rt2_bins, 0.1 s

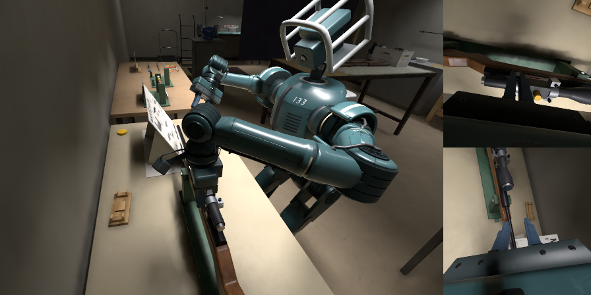R 448 -64 297, 51 51 -69, 81 -2 59, 30. L 524 274 235, 1 0 -100, -5 -100 0, 7. Base. Camera 622 625 629, -31 -77 -55, -94 33 7

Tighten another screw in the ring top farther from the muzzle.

0 128 128 128 128 128 128 185 128 127 128 128 128 96 255 128 128 128
